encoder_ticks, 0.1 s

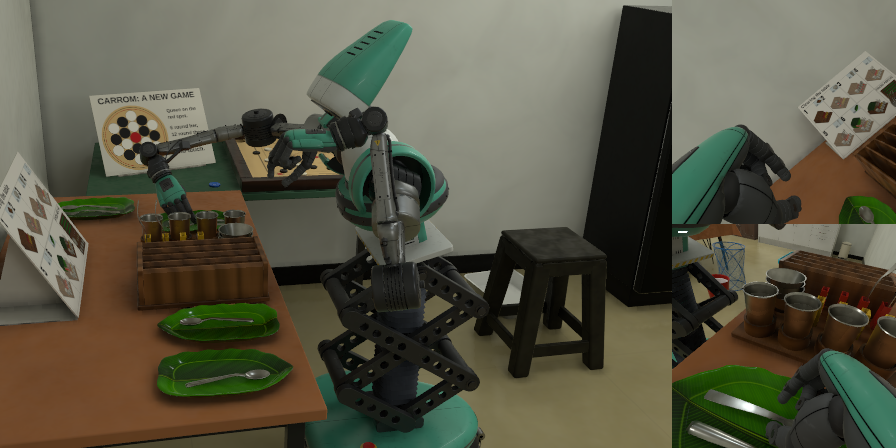R joints 103 47 -100 58 136 -99 -75, 515 -284 35, -48 -2 -88, -7 100 1, 11, tips 15 28 124, 15 65 125, 6 43 74, -10 40 66, -21 39 60. L joints 38 58 50 140 85 -105 24, 370 330 350, 47 -9 -88, -87 14 -48, 8, tips 15 -30 125, 15 -63 126, 7 -44 74, -10 -40 66, -21 -39 59. Torso joints 135. Base. Camera 613 1767 816, -23 -90 -36, -97 23 4
3216,2583,911,2711,3595,917,1200,11,15,28,124,15,65,125,6,43,74,-10,40,66,-21,39,60,2485,2708,2615,3645,3016,852,2316,8,15,-30,125,15,-63,126,7,-44,74,-10,-40,66,-21,-39,59,135,0,0,2048

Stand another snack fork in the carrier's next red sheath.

3211,2578,911,2701,3591,918,1193,11,15,28,125,15,65,125,6,44,75,-10,40,67,-21,39,60,2485,2708,2615,3645,3016,852,2316,9,15,-30,125,15,-64,126,7,-44,74,-10,-40,66,-22,-40,59,135,0,0,2048
